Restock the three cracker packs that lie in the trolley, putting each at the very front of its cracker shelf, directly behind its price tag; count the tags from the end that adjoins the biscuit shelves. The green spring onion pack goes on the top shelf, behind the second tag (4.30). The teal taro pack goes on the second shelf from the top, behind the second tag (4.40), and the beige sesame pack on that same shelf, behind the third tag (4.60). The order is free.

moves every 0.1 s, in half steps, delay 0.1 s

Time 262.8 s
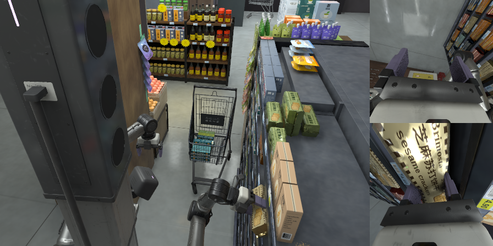C534 R575714419590540481539408492050e515769460 L456712502500600500600500491094e400688447

R539528491503500520500
R525524495503500520500e500478504
R520524497505500521500e483464507
R517522498505498521500e485466508
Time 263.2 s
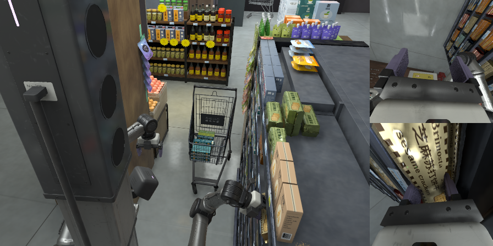C534 R582720418583553482552415489050e518766460 L456712502500600500600500491094e400688447

R517520498505498521500e497472505
R515518497504500518500e501474503
R511514497503500515500e494474503
R504508500e492486503
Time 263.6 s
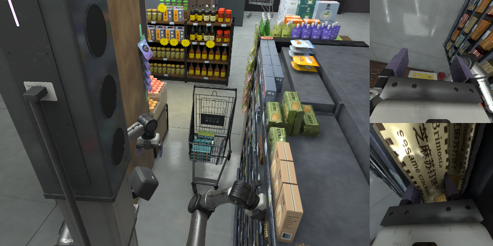C534 R586724417575565485563424487050e517759461 L456712502500600500600500491094e400688447

hold
hold
hold
hold
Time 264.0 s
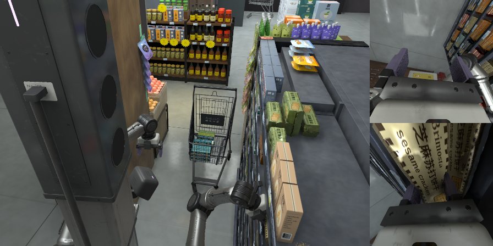C534 R586725417573567485565425487050e516758461 L456712502500600500600500491094e400688447

hold
hold
R500500500500500500511
hold
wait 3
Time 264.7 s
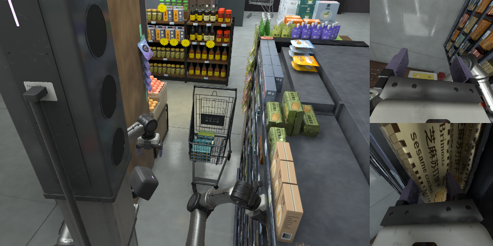C534 R586725417573567485565426487061e516758461 L456712502500600500600500491094e400688447

hold
hold
R500496500499502497500
R498490499498502495504
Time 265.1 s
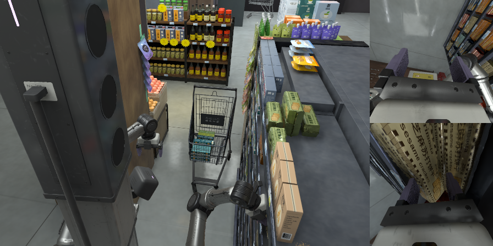C534 R586725417573567485565425486061e516758461 L456712502500600500600500491094e400688447

R496486500498500490500
R493484501498500487510
R492484503497500485500
R489482503497500485500
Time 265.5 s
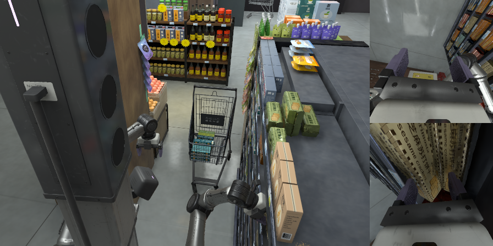C534 R585722417578561483559421487071e515759461 L456712502500600500600500491094e400688447

R479480505496500482500
R470476505495500479500
R462478507496500482500
R454478510498500487500
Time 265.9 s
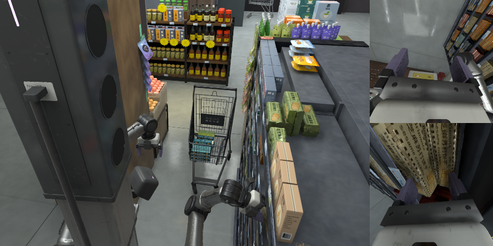C534 R580718418585549482548413490071e512763461 L456712502500600500600500491094e400688447

R438472515498500490500
R421466517498500487500
R411464519496500487500e449508498
R412466517496500487500
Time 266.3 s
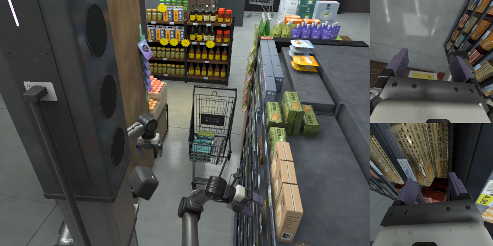C534 R566712421589541481540409492071e503764461 L456712502500600500600500491094e400688447

R429470515498500490500
R449478512499500493500
R472488506500502496500
hold
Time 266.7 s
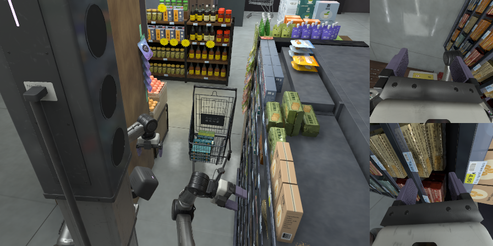C534 R553706424592535481534406493071e494765461 L456712502500600500600500491094e400688447

hold
hold
hold
B502500500
B505500501
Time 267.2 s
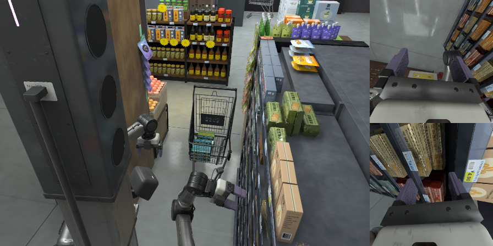C534 R552706424592535480534406492071e494766460 L456712502500600500600500491094e400688447

B509499502
B513498502
B518498502
B522498503
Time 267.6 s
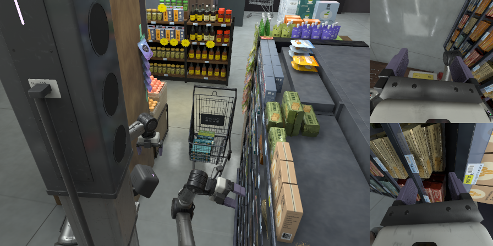C534 R553706428592535481534406493071e494766464 L456712505500600500600500491094e400688450

B526497505
B529496505
B533495505
B537495506
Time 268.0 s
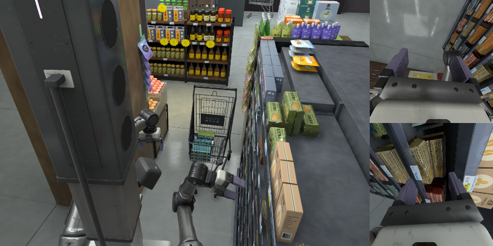C534 R554706439592535482534406493071e495766475 L456712516500600500600500493094e401688460

B541495507
B545494507
B548493508
B551492508
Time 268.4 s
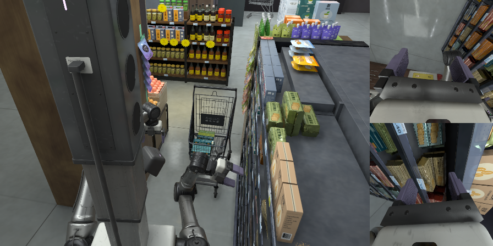C534 R556706457592535483534406494071e497766492 L457712532500600500600500494094e403688475

B554492509
B557491509
B560490510
B563489510
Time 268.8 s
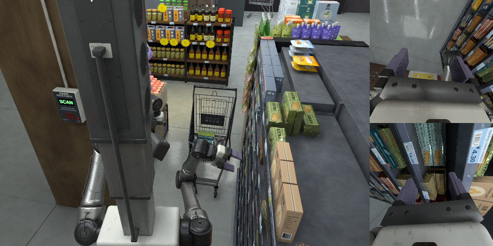C534 R559706482593535486534406494071e499766515 L458712554500600500600500497094e405688496

B565488511
B568487511
B570486511
B571485511
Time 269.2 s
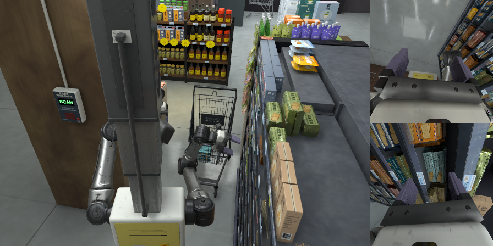C534 R563706511593535489534406496071e501766543 L459712581500600500600500500094e408688521

B572485512
B574484512
B575482512
B576481512
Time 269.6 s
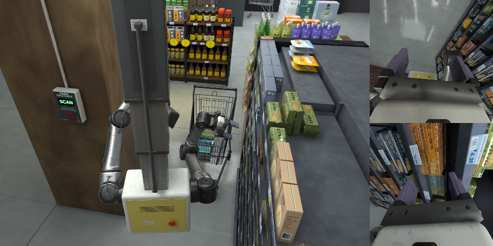C534 R566706545593535492534406497071e504766574 L461712610500600500600500503094e412688549

B577481513
B578480513
B578479513
B577478513
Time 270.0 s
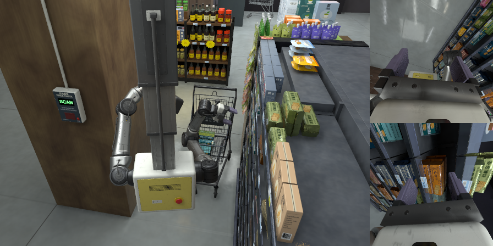C534 R570706580594535495535406498071e507766607 L462712642500600500600500507094e416688579

B576478513
B577477513
B576476512
B575476512
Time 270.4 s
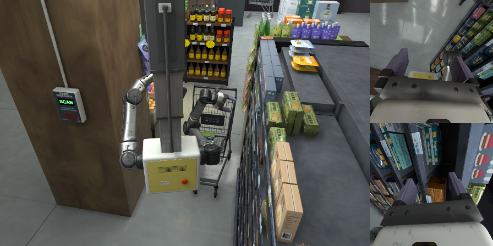C534 R574706616594535499535406499071e510766641 L464712674500600500599500511094e420688609

B573476512
B572476512
B571475512
B569475512
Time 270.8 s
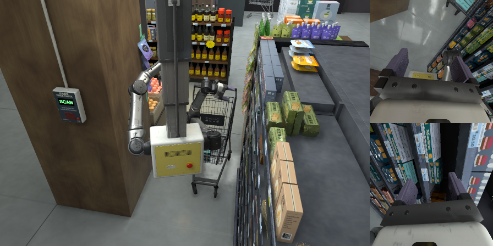C534 R578706651594535502535406500071e513766673 L466712705500600500599500514094e424688638

B566475512
B564476511
B562477510
B559477510
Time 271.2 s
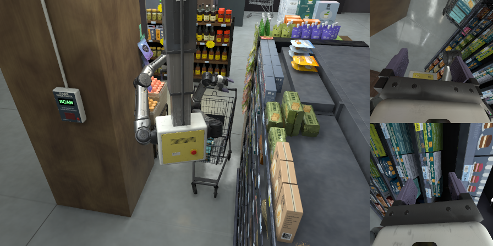C534 R581706683594535505535406502071e515766703 L467712733500600500598500517094e428688665

B556477510
B554477509
B551478509
B548480508
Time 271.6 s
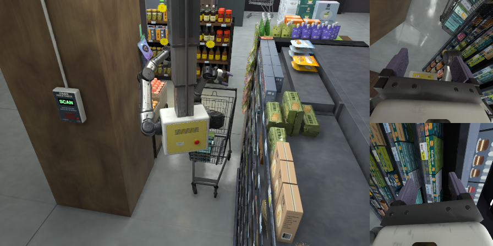C534 R584706710594535508534406503071e517766728 L469712757500600500598500520094e431688688

B545481508
B541481507
B537483507
B534485506
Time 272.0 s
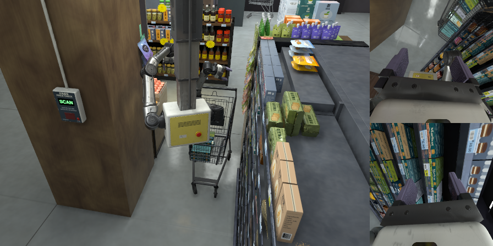C534 R586706732593535510535406503071e519766749 L470712777500600500597500522094e434688707

B530486505
B527487505
B523489504
B520490504
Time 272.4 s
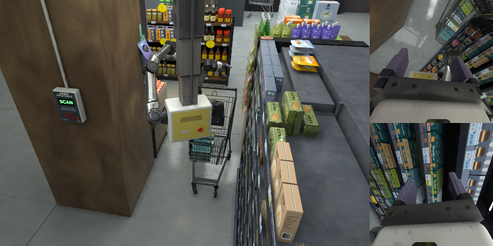C534 R587706748593535511534406504071e520766763 L471712790500600500597500524094e435688720

B516492503
B512494502
B508496501
B505498501
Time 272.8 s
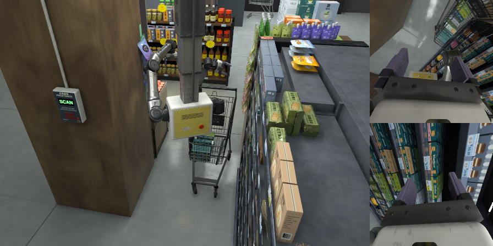C534 R588706756593535512534406504071e521766771 L471712797500600500597500525094e437688727

hold
hold
hold
hold
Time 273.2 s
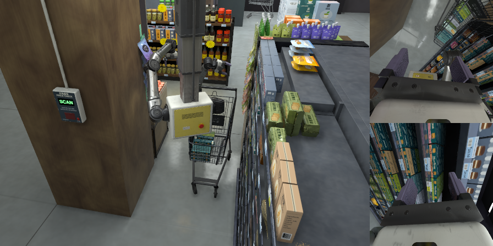C534 R588706757593535512534406504071e521766772 L471712799500600500597500525094e437688728

hold
R502520511502500496500
R506542524502502490500
R508566539502502485500
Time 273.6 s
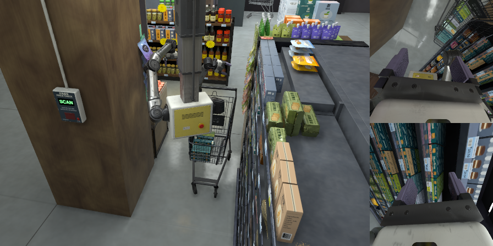C534 R588707758593534513533406504071e521767772 L471712798500600500597500525094e437688728

R511582547504500480500
R512594551502498479500e541644453
R515598552501498480500e547642442
R517598550501494483500e545628431
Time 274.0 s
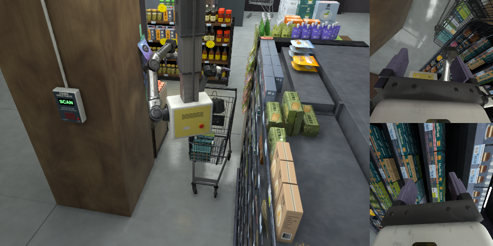C534 R590723767597521512521402502071e527793765 L471712798500600500597500525094e437688728

R515600549501490486500
R511602544499486487500
R510604543496484490516
R508604541495482494500
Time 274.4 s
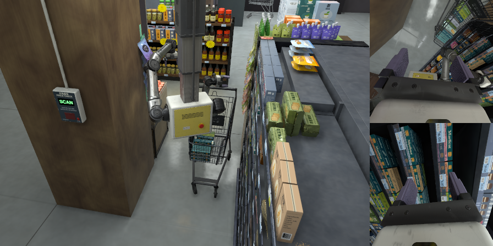C534 R594744777598509518509400503071e535818749 L471712798500600500597500525094e437688728

R507606543493480498523e530568415
R506608541492478500500
R504610537490476501500
R502610534488474505500
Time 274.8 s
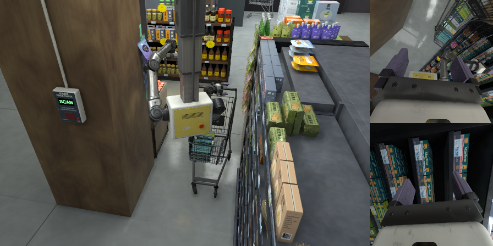C534 R595766786595507531505400508088e542833731 L471712798500600500597500525094e437688728

R499612534486474508500
R497614532484474509500
R495614530483474511500
R490614528481472515500e522518441
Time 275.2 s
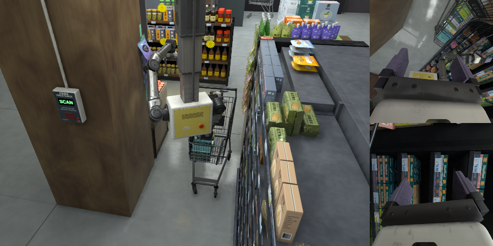C534 R595788793587515547507402518094e545840715 L471712798500600500597500525094e437688728

R483612526480472516500e520514451
R481612523478474518500e516510458
R478610520477476519500
R474606516475478520500
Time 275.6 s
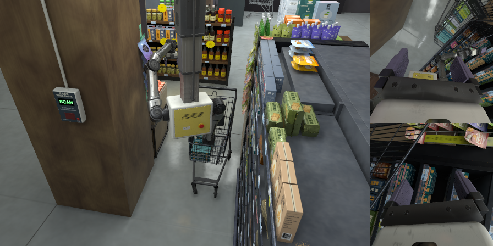C534 R593812799575531559512407534094e549843704 L471712798500600500597500525094e437688728

R471604513472478520500
R468598510472480520500
R467594509472482520500
R466592507472484520500
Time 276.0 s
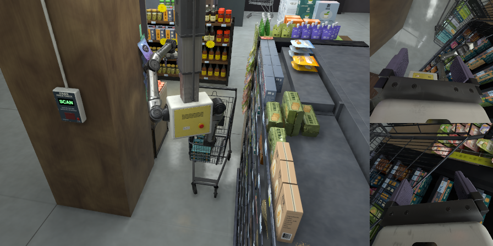C534 R587834802559552562518417553094e550844700 L471712798500600500597500525094e437688728

R466590504471484522500
R463584501470484520500
R462580500470486520500
R460578499468488519500
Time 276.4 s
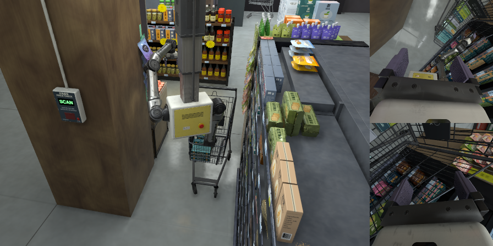C534 R580852803544571555522432570094e551844700 L471712798500600500597500525094e437688728

R462576494468488519500
R462572492468490519500
R462572489468490519500e488494522
R461568487468490519500e485494525
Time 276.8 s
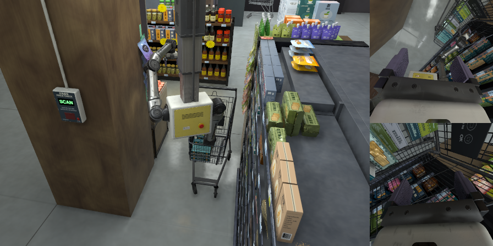C534 R572868802530587540523453585094e550843704 L471712798500600500597500525094e437688728

R461566487468492519500
R464562485467494517500
R467560482465494519500
R470558482465494519500
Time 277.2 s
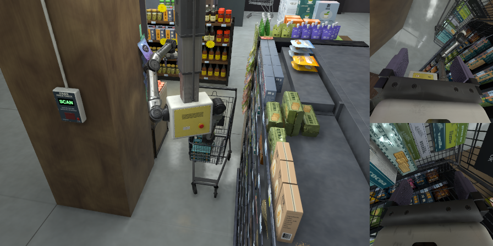C534 R564882799516597520522477595094e548842709 L471712798500600500597500525094e437688728

R472556482467494517500
R478550485468494516500
R485544487470496514500
R490534493476496512500
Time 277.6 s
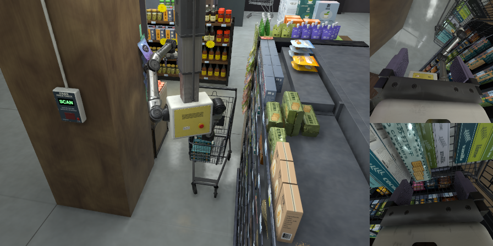C534 R558894796503600496519503598094e548840716 L471712798500600500597500525094e437688728

R495522494483498508500
R497512497
R499504499497500503500
hold
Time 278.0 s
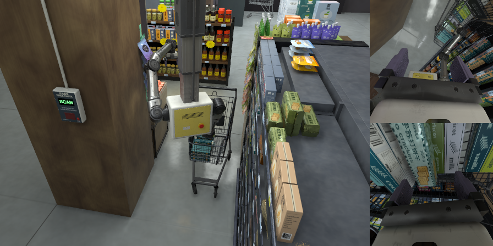C534 R557899794497599483517517597094e550838722 L471712799500600500597500525094e437688728

hold
R487516495
R472536490501500499500
R465546486
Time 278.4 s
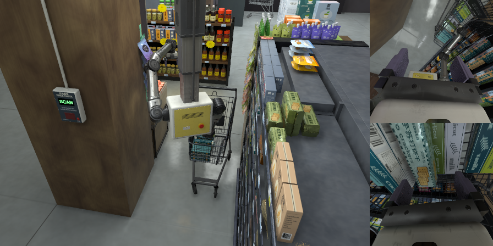C534 R556900794497598483517518597094e550838722 L471712799500600500597500525094e437688728

R468544489
R478538494
R486534497
R493530495
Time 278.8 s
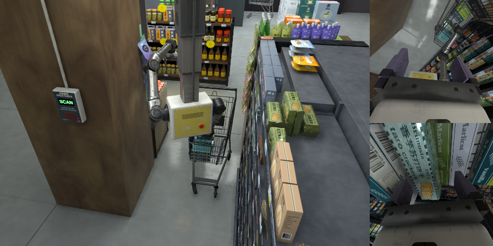C534 R550910792497599483517517597094e548838722 L471712798500600500597500525094e437688728

R497528497
R501516507
R502504520
R503500524
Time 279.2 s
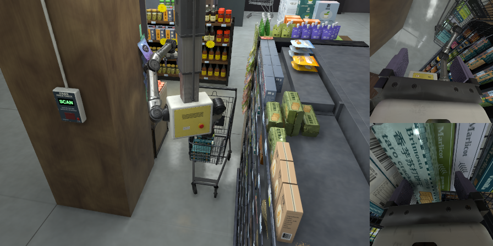C534 R549915792497598483517517597094e548837725 L471712798500600500597500525094e437688728

R503500524
R505500526
R505500523
R504498516
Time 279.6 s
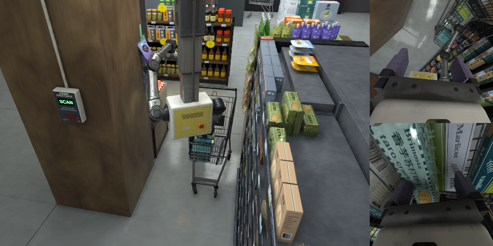C534 R549915796497598483517518597094e550834730 L471712798500600500597500525094e437688728

hold
hold
hold
hold
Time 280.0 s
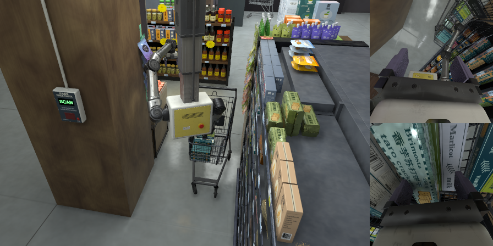C534 R550915798497598483517517597094e550833732 L471712798500600500597500525094e437688728

R501500513
R503502524
R504500534
R506498536
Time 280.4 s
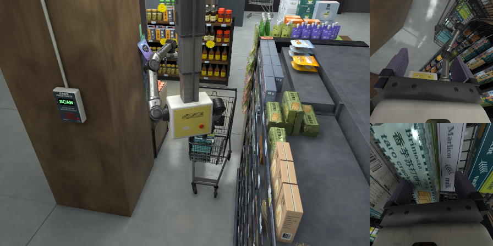C534 R550915800497598483517517597094e551832735 L471712798500600500597500525094e437688728

R505500531
R503498527501498499500
R502490517
R501480510504500499500
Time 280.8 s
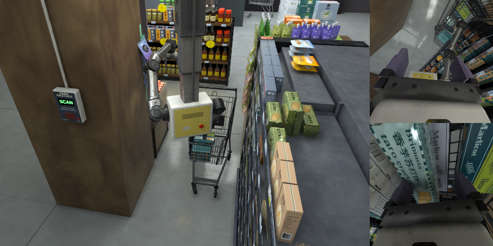C534 R551915806497598483516517597094e553826745 L471712798500600500597500525094e437688728

R500482497510500499500
R498488489514500498500
R498492486519500496500e478536436
R498490489521502497500
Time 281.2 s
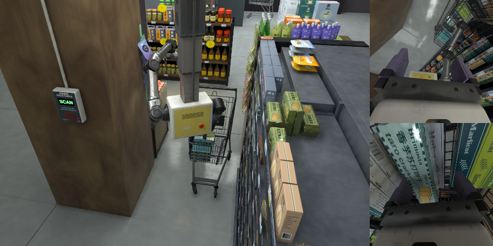C534 R551911807499599489516511598094e551831738 L471712798500600500597500525094e437688728

R497488491521502497500
R499488490521500497500
R499490490523500495500
R498490489523502495500
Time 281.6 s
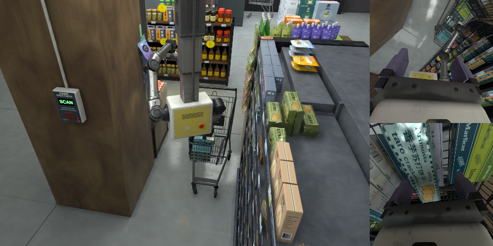C534 R551908805501600504517496598094e548837725 L471712798500600500597500525094e437688728

R498488489521502497500
R497488491521500497500
R500488492521500497500
R499488490521500497500
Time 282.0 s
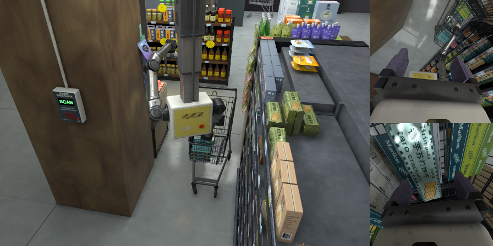C534 R550906802504598520517480596094e546840714 L471712798500600500597500525094e437688728

R497490491519502496500
R497492494514502498500
R500494497509500497500
R501498499
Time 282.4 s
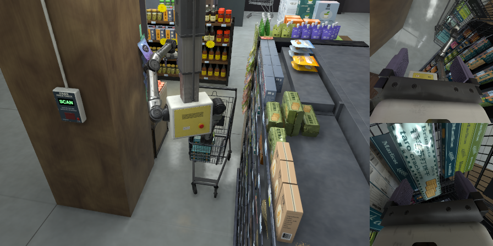C534 R550904801506594532518467593094e545842706 L471712798500600500597500525094e437688728

hold
hold
R500514500500498503500
R501530499500496503500
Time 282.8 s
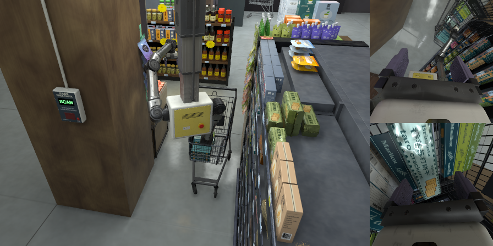C534 R550903801507594534517465592094e545842705 L471712798500600500597500525094e437688728

R501538499
R500534500
R499532501
R500534500
